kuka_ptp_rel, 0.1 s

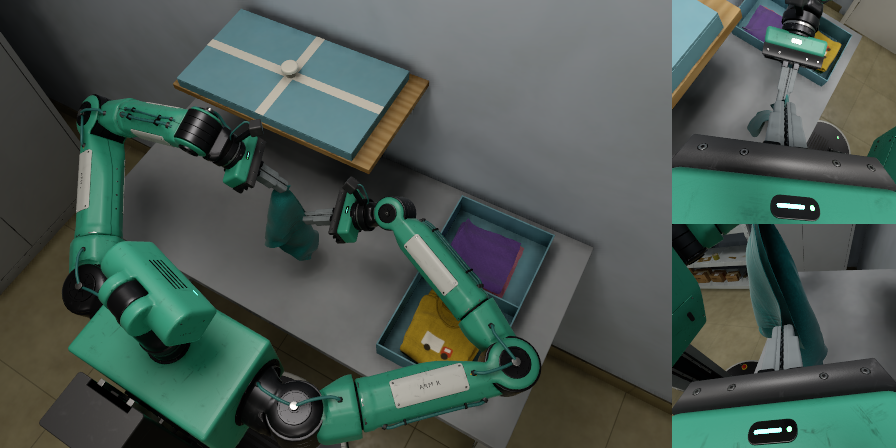R joints 87 49 -79 116 144 -51 -58, 455 -28 310, -29 88 -37, 95 31 0, 2. L joints 104 37 -62 121 104 -78 -156, 440 18 431, 25 -59 -77, -93 -38 -1, 2. Torso joints 586. Base. Camera -51 -509 1452, 39 32 -86, 52 -85 -8

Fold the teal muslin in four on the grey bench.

R: PTP_REL {A1 0.34, A2 0.01, A3 -0.19, A4 0.30, A5 -0.29, A6 0.34, A7 0.64}
R: GRIP(0.0)
L: PTP_REL {A1 0.29, A2 0.28, A3 -0.04, A4 0.22, A5 0.15, A6 -0.38, A7 0.81}
L: GRIP(0.0)
